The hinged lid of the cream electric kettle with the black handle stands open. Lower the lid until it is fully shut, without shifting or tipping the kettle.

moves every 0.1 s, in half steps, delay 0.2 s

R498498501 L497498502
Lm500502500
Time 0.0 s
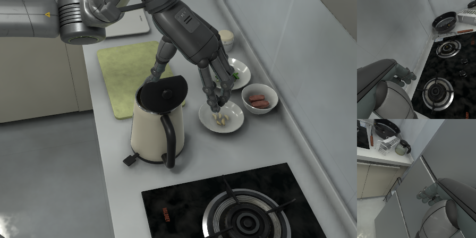C549 R384662173500600500586500449114t518487647i525624648m505625649r485625645l467623622e293657201 L509634387500600500414500551114t518513647i525376648m505376649r485375645l467377622e449639448

Li498500500m500523498r500513501l500503501
Li495500500m500552482r500549492l502526508
Li494500499m502564454r502570465l507563495
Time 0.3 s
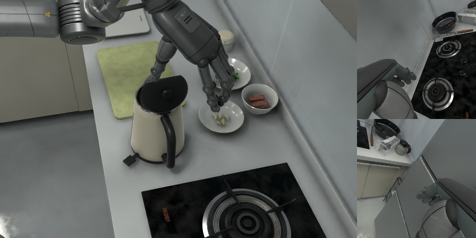C549 R384662173500600500586500449114t518487647i525624648m505625649r485625645l467623622e293657201 L509634387500600500414500551114t518513647i525376648m505377649r485375645l467377622e449639448

Li495500499m503547449r503559437l509572462
Lm502520463r503528444l505546445
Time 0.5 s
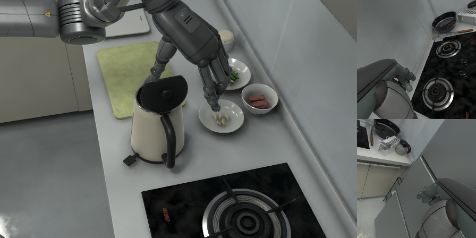C549 R384662173500600500586500449114t518487647i525624648m505625649r485625645l467623622e293657201 L509634387500600500414500551093t518513647i521376648m505428630r485424635l469407630e449639448

Ll502513455
Lm500502492l500498484
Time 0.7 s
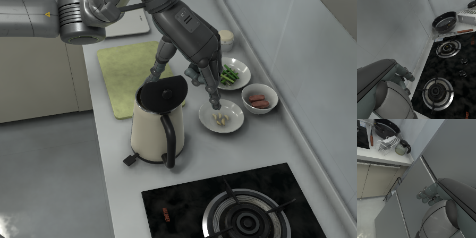C549 R384662173500600500586500449114t518487647i525624648m505625649r485625645l467623622e293657201 L509634387500600500414500551083t518513647i518376647m507447597r488452588l475455591e449639448

Lm500500495r500500498l501500498
Ll501500498
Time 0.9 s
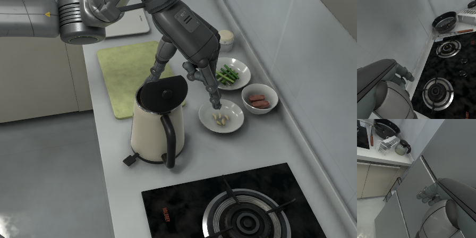C549 R384662173500600500586500449114t518487647i525624648m505625649r485625645l467623622e293657201 L509634387500600500414500551083t518513647i518376647m507448593r488452580l474454575e449639448

hold
hold
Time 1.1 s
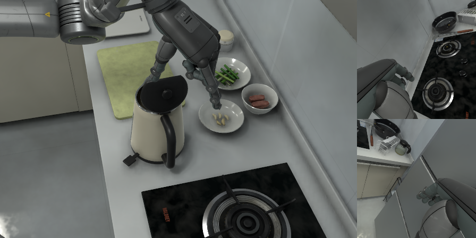C549 R384662173500600500586500449114t518487647i525624648m505625649r485625645l467623622e293657201 L509634387500600500414500551083t518513647i518376647m507448589r488452579l475454575e449639448

L496504508500492500500t500498501i500508502l500500498
L492510516497482500500t500495501i500512502
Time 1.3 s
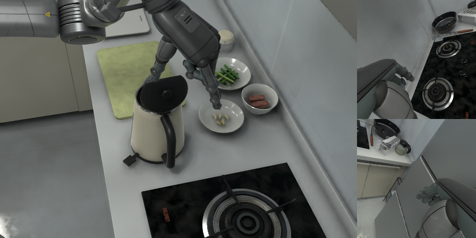C549 R384662173500600500586500449114t518487647i525624648m505625649r485625645l467623622e293657201 L509634387500600500414500551083t518513647i518376647m507448589r488452579l475454572e449639448

L489518529497472500500t500492501i500514501
L485522537497464500500t500489501i500512500
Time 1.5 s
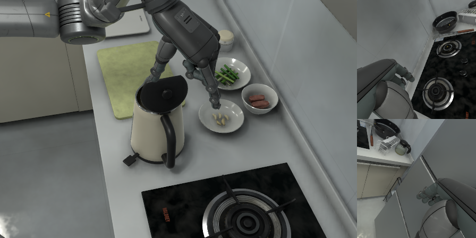C549 R384662173500600500586500449114t518487647i525624648m505625649r485625645l467623622e293657201 L509634388500600500412500548078t518511647i518383649m507448589r488452579l475454571e449639448

L484524542497458500500t500490500i500510500
L483526543496456501500i500510500
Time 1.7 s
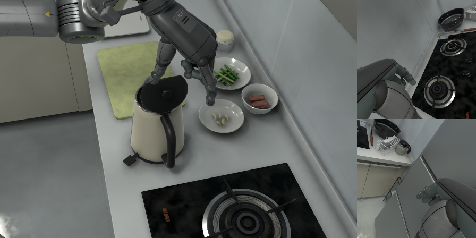C549 R384662173500600500586500449114t518487647i525624648m505625649r485625645l467623622e293657201 L508636389500600499409500542071t518507648i518390649m507448589r488452579l474454571e448640450

L481528545494456499500t500497498i500511500
L481530545494456499500t500495500i500505500
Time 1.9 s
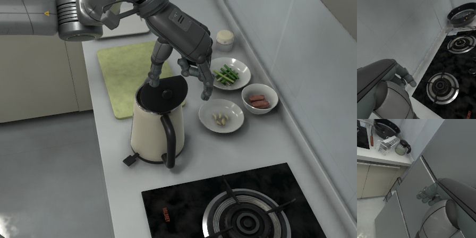C549 R384662174500600500586500449114t518487647i525624648m505625649r485625645l467623622e293657201 L507638393500600498405501530059t518499649i518396649m507448589r488452579l474454571e447641453

L481530547496456498500t500491500i500504500
L480530546494456499500t500489500i500502500
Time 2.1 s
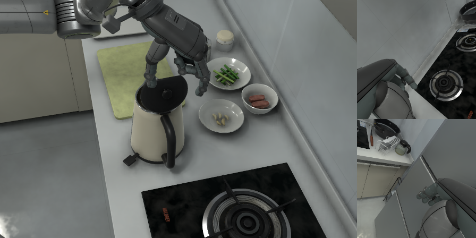C549 R384662173500600500586500449114t518487647i525624648m505625649r485625645l467623622e293657201 L506641397501600496401501515053t518497648i518404649m507448589r488452579l474454571e444643458

L480528546494456499500t500489500
L481528545493458498500t500498500i500505500m500500499r500500499
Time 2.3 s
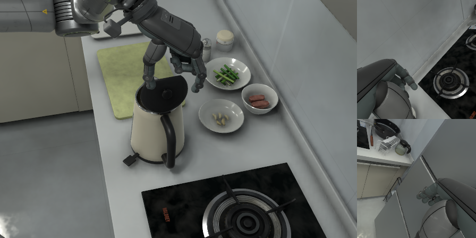C549 R384662173500600500586500449114t518487647i525624648m505625649r485625645l467623622e293657201 L505643400502600495400502506048t518492648i518404649m507448589r488452579l474454571e443644460

L484524538496464498500t499500500i500501500m501500500r500500499
L486520531496472498500t500498500r501500500
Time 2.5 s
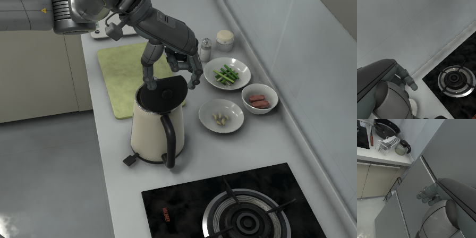C549 R384662173500600500586500449114t518487647i525624648m505625649r485625645l467623622e293657201 L503646403503600493400502493041t518486648i518406649m507448589r488452579l474454571e441645463

L492510519499482498500i500501500r500499500
L493504510t500492500i500506500m500500498r500500498l500500498
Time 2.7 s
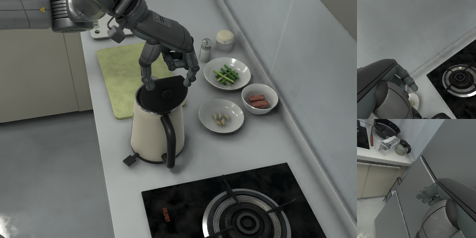C549 R384662174500600500586500449114t518487647i525624648m505625649r485625645l467623622e293657201 L502648407505600492402503481041t518487648i518407649m508448588r488452578l474454571e439646466

Lt500498500i500499500m499500500r499500500l501500500
Lr500500501
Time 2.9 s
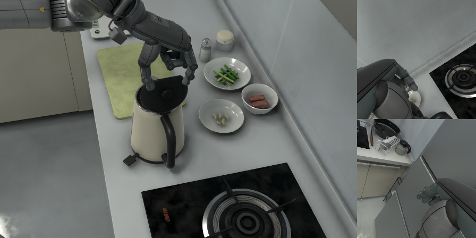C549 R384662174500600500586500449114t518487647i525624648m505625649r485625645l467623622e293657201 L502649408505600492403503478038t518484648i518408649m508448589r488452578l475454571e438646467

Ll500500501
hold
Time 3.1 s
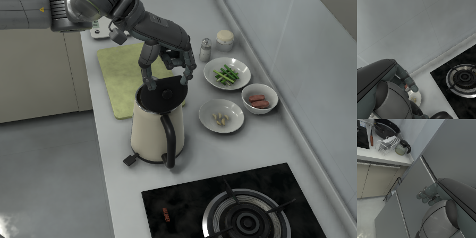C549 R384662173500600500586500449114t518487647i525624648m505625649r485625645l467623622e293657201 L501649408505600492403503477036t518482648i518408649m507448588r488452578l475454571e438647467

L498498501
hold
L497496502
hold
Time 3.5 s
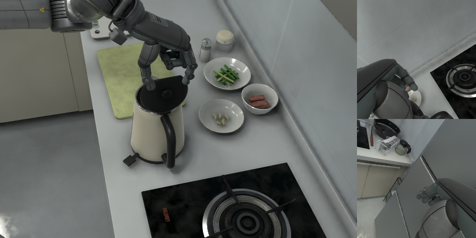C549 R384662173500600500586500449114t518487647i525624648m505625649r485625645l467623622e293657201 L502649408505600492403503477038t518483648i518406649m507448588r488452579l474454571e438647467

hold
hold
hold
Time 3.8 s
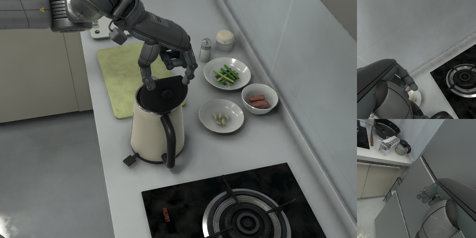C549 R384662173500600500586500449114t518487647i525624648m505625649r485625645l467623622e293657201 L501649408505600492403503477038t518483648i518406649m507448588r488452579l474454571e438647467

L497518510503498500500t500496500i500503500
L497536520507494500500t500494500i500505500
L496558528510492500500
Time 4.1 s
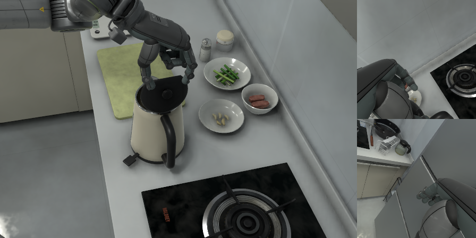C549 R384662173500600500586500449114t518487647i525624648m505625649r485625645l467623622e293657201 L501649408505600492403503477038t518483648i518406649m507448588r488452579l474454571e438646467

L494564532512492499500t500496500i500505500
L495560529510494500500t500496500i500505500
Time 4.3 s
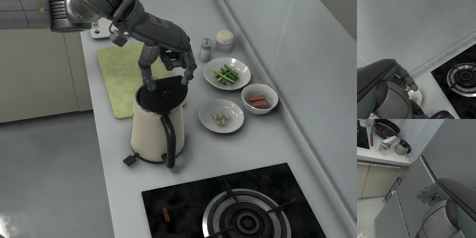C549 R384662173500600500586500449114t518487647i525624648m505625649r485625645l467623622e293657201 L501651409505600494403503476034t518480648i518409649m507448588r488452579l474454571e437648467

L494550525510496500500i500505500
L495538519508496501500t500496500i499505500
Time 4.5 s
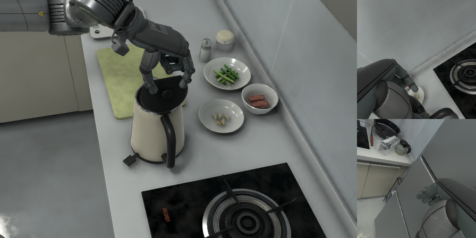C549 R384662173500600500586500449114t518487647i525624648m505625649r485625645l467623622e293657201 L501658413505600498404505473029t518477648i518412649m507448588r488452579l474454571e434653469

L494528515t500496500i499505500
L494516509t500496500i500505500
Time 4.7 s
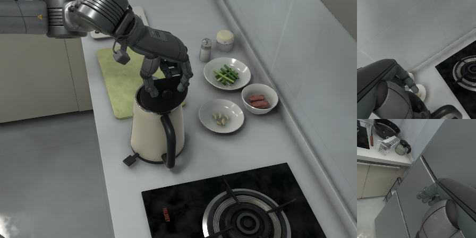C549 R384662174500600500586500449114t518487647i525624648m505625649r485625645l467623622e293657201 L501662415505600500404505472025t518474648i518415649m507448588r488452579l474454571e433655469

Lt500496500i500506500
Lt500496500i500506500
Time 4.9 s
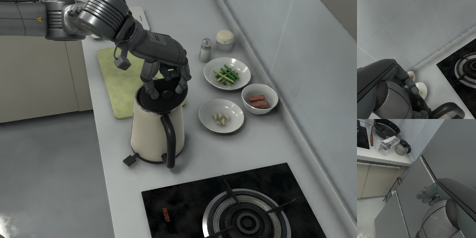C549 R384662173500600500586500449114t518487647i525624648m505625649r485625645l467623622e293657201 L501664416505600502404505472022t518473648i518417649m507448588r488452579l474454571e433656469

Lt500495500i500506500
L498498501t500495500i500506500
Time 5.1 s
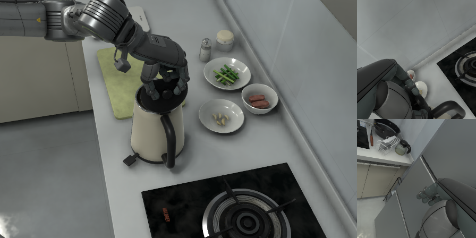C549 R384662173500600500586500449114t518487647i525624648m505625649r485625645l467623622e293657201 L501665416505600502404505472019t518470648i518420649m507448588r488452579l474454571e432657470

Lt500495500i501506500
Lt500495500i500501500
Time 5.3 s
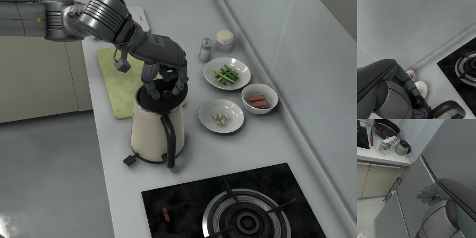C549 R384662173500600500586500449114t518487647i525624648m505625649r485625645l467623622e293657201 L501665416505600502404505472013t518467648i518424650m507448588r488452579l474454571e432657470

Lt500495500
Lt500498499i500506498
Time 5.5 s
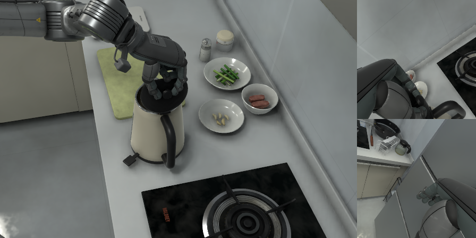C549 R384662173500600500586500449114t518487647i525624648m505625649r485625645l467623622e293657201 L501665416505600502404505472010t518464648i518426650m507448588r488452579l474454571e432657470

Lt500494498i501511497m500500498r500500498l501500498
Lt501491497i502514496m500500496r500500496l501499497
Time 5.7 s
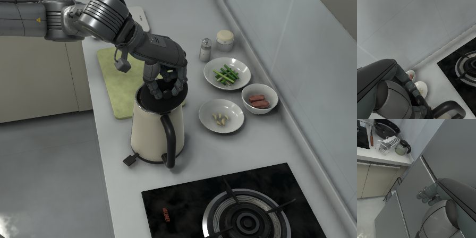C549 R384662174500600500586500449114t518487647i525624648m505625649r485625645l467623622e293657201 L501665416505600502404505472009t518463649i518425650m507448589r488452579l474454571e432657470

Lt501490497
R496498501 Lm500500496r500500496l501499497
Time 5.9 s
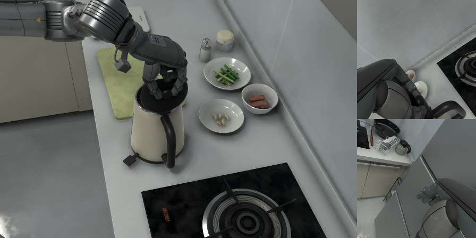C549 R384662174500600500586500449114t518487647i525624648m505625649r485625645l467623622e293657201 L501665416505600502404505471007t518463648i518428649m507448587r488452577l475453569e432657470

Lm500500496r500500497l501499497
L495496506503500500500r500500497
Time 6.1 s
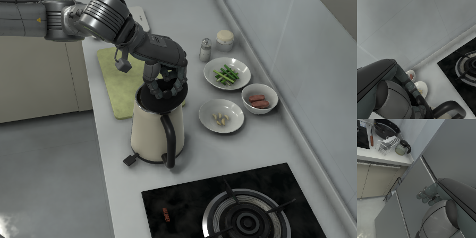C549 R384662174500600500586500449114t518487647i525624648m505625649r485625645l467623622e293657201 L501665417505600502404505471005t517462647i519429649m507448585r488452575l475453568e432657470

L490496520506500501500m500500496r500500497l500500497
L487496533508498501500
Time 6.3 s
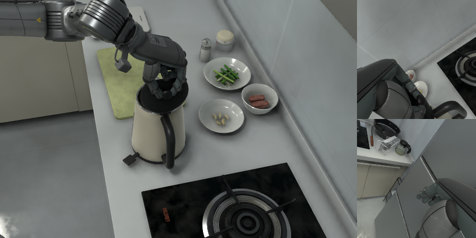C549 R384662174500600500586500449114t518487647i525624648m505625649r485625645l467623622e293657201 L501665417505600502404505471005t518461647i519430649m507447582r489452573l475452566e432657470

L483500543510498503500t500495499i501506499m500500496r500499497l500500497
L481506547510498503500t500496499i501505499m500500497l500499498
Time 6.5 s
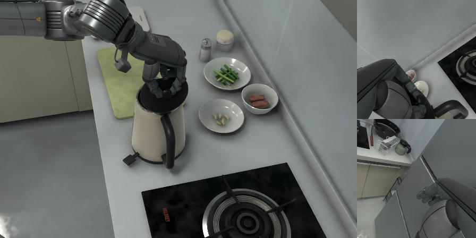C549 R384662173500600500586500449114t518487647i525624648m505625649r485625645l467623622e293657201 L500665418504600504404505472004t519461647i519430649m507447580r489452571l475452564e431656471

L479512549511498504500t499495499i500506498m500500497r499499498
L481520547511498504500t499493498i500508497m500499497r499499498l500499499
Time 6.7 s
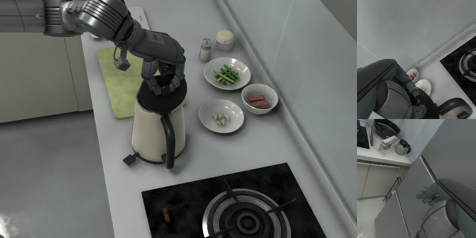C549 R384662173500600500586500449114t518487647i525624648m505625649r485625645l467623622e293657201 L499665421504600506404506471005t519462647i519430649m507447578r489451570l475452563e431655473

R498498501 L483526543511498504500t499492498i501511497l500499499
L485530539510498503500t500491497i502513496r500498498
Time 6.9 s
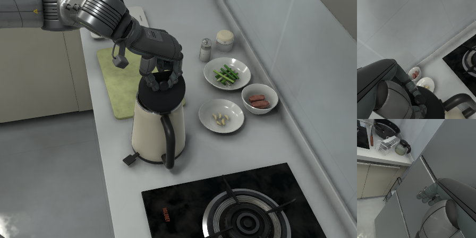C549 R384662174500600500586500449114t518487647i525624648m505625649r485625645l467623622e293657201 L498666425503600509405506471007t519462648i519428650m507447577r488451569l474451562e429653476

L485532537507498502500
L487534530507498502500t499491498l500500499
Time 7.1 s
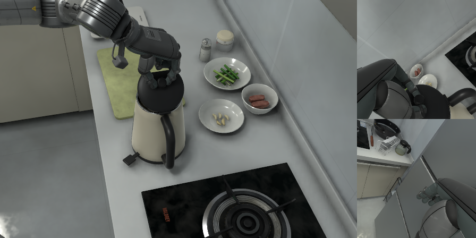C549 R384662174500600500586500449114t518487647i525624648m505625649r485625645l467623622e293657201 L497669429502599512405506470007t519462648i518427650m507446575r488450568l474450561e426653480

L488534524
L489530519
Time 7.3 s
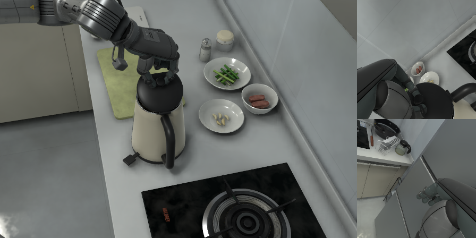C549 R384662174500600500586500449114t518487647i525624648m505625649r485625645l467623622e293657201 L496672432501599514405506470007t520461647i518427650m507446575r488449567l474450561e424653482

L491526514501500502500
L493522510
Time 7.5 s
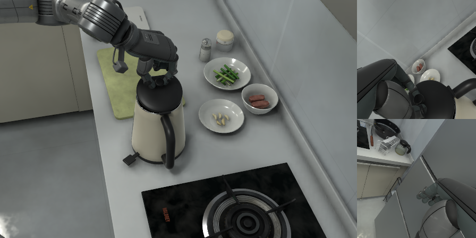C549 R384662174500600500586500449114t518487647i525624648m505625649r485625645l467623622e293657201 L495675434501599515405505469006t519461647i518427650m507446575r488449567l474450560e422654483

L493518508
L494518505
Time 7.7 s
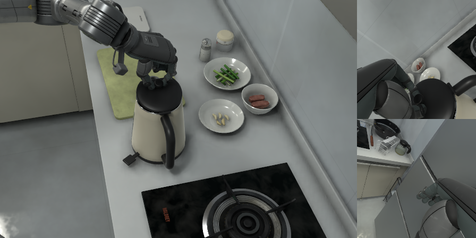C549 R384662174500600500586500449114t518487647i525624648m505625649r485625645l467623622e293657201 L495676435500599515405505469006t519461648i518427650m507446575r488449567l474450560e422654484

L495518504
L496520501t498493498
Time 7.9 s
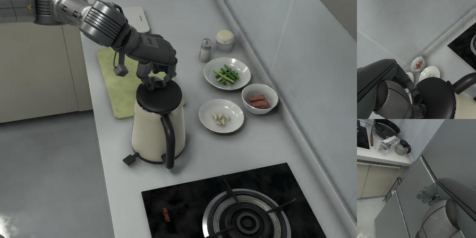C549 R384662174500600500586500449114t518487647i525624648m505625649r485625645l467623622e293657201 L495678435500599515405505469006t519461648i518427650m507446575r488449567l474450560e421655485

L496524501
L496526501
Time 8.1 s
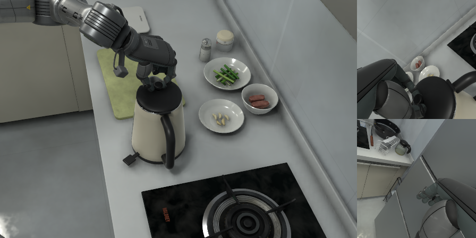C549 R383662174500600500586500449114t518487647i525624648m505625649r485625645l467623622e293657201 L495679436500599515405504469006t519460647i518426650m507446575r488449567l474450560e420655485

hold
L498522501t500493498
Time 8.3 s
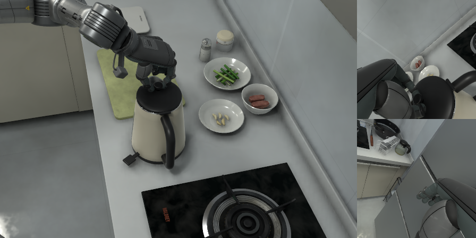C549 R383662173500600500586500449114t518487647i525624648m505625649r485625645l467623622e293657201 L494679436500599515405505469006t519460647i518425650m507446575r488449567l474450560e420656485

hold
hold
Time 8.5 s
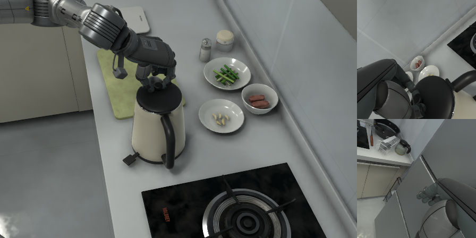C549 R383662173500600500586500449114t518487647i525624648m505625649r485625645l467623622e293657201 L494679436500599515405505469006t519459647i518425650m507446575r488449567l474450560e420656485

L498514501t500495499i502511497
L498506501t500498500i501504499
L498500501t500501500i500499500
L496494501
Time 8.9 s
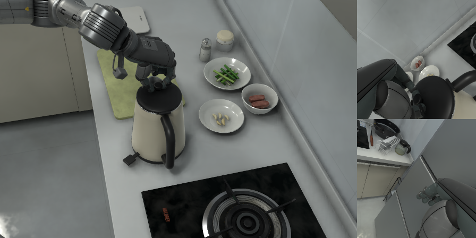C549 R383662173500600500586500449114t518487647i525624648m505625649r485625645l467623622e294657201 L494679436500599515405505469006t519460647i518425650m507446575r488449567l474450560e420656485

L490486500501502502500t500501500i500499500
L480472497500502503500t500501500i500499500
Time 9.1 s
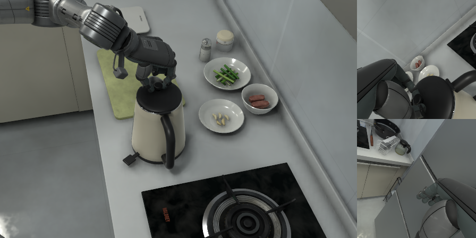C549 R384662173500600500586500449114t518487647i525624648m505625649r485625645l467623622e294658201 L495679436500599515405504469007t519460647i518425650m507446575r488449567l474450560e420656485

L468450494499506506500t500503500i499498500
L454430490497508510500t500508501i500495499m500501503r500501502l501502502
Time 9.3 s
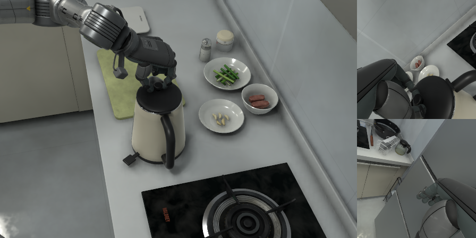C549 R384662173500600500586500449114t518487647i525624648m505625649r485625645l467623622e293657201 L494679436500599515405504469009t519461647i518423650m507446575r488449567l474450560e420656485

L439414486497510515500t499512501i500494498m500501504r500501505l500501504
L429404483496510518500t500514501i501491499m500501509r500501504l501503505
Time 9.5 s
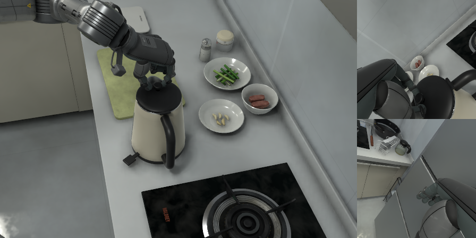C549 R384662174500600500586500449114t518487647i525624648m505625649r485625645l467623622e293657201 L493677435499599515405503470012t519462647i517419651m507446575r488449567l474450560e421652486

L428404485496510518500t499513500i500491499r500502507l501501506
L431408485498510517500t500513500i500491500m500500507r500500505
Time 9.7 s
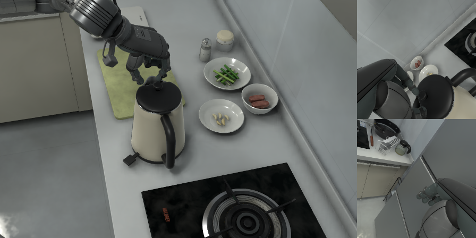C549 R383662174500600500586500449114t518487647i525624648m505625649r485625645l467623622e293657201 L487668434495599514404499474021t518470648i518415649m507447578r488450570l474452563e422641490

L441424489498508514500t500512500i500491500m500500505l500500504
L456442491499506511500t500512500i500490500r500500502l500500502
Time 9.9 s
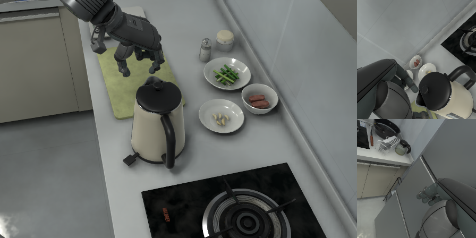C549 R384662174500600500586500449114t518487647i525624648m505625649r485625645l467623622e293657201 L482662433491599514403495476030t518477648i518411649m507448583r488451572l474453566e422636491

L472464496t500512500i500489500r500500502l500500502
Lt500512500i500489500r500501502
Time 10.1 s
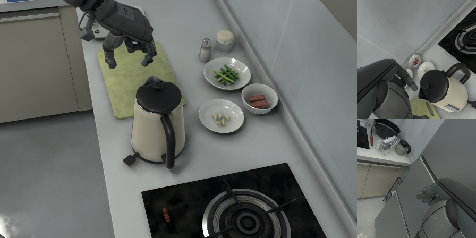C549 R384662174500600500586500449114t518487647i525624648m505625649r485625645l467623622e293657201 L476654431487598514403490479043t518486648i518403649m507448587r488451576l474453569e422625493

Lt500511500i500489500l501500501
Lt500511500i500489500r500501501
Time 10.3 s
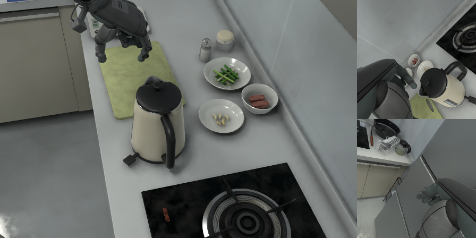C549 R384662173500600500586500449114t518487647i525624648m505625649r485625645l467623622e293657201 L474652431486598514403489479051t518492648i518398649m507448588r488451576l474453570e422624493

Lt500511500i500489500r500501501
Lt500510499i500490499
